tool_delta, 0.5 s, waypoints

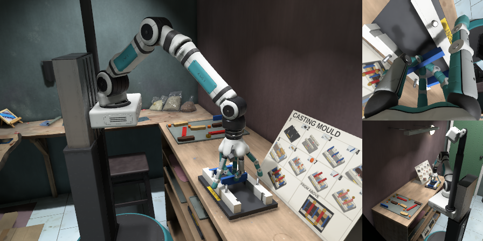R 173 508 843, 3 100 -3, -35 4 94, 9, tips 0 -13 147, 95 -31 143, 8 10 145, -7 10 145, -89 -29 145. Base. Camera 584, -1 33 94, 100 3 0

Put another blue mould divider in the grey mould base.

R500500522501501500491t500516490i505499497m503492497r498489495l500500500 B500500500
